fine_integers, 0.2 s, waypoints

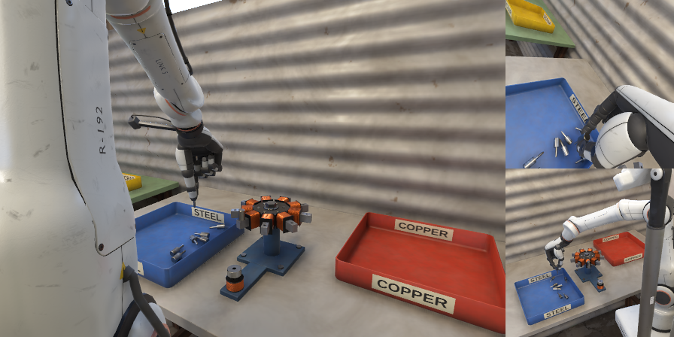R 471 416 167, 0 -2 -100, 77 64 -1, 0, tips 25 51 176, 29 82 179, 9 64 89, -14 61 80, -31 59 72. Base. Camera 33 -207 414, 71 66 -24, 67 -74 -3
47097,41550,16685,13282,28394,-275,39,2518,5111,17601,2850,8160,17885,926,6400,8927,-1424,6064,7959,-3115,5944,7244,0,0,0

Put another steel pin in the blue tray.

46230,45247,12810,13281,28420,-72,0,2741,7715,16623,2799,5262,16581,917,6358,8950,-1480,6073,7919,-3048,5916,7306,5,5,-1
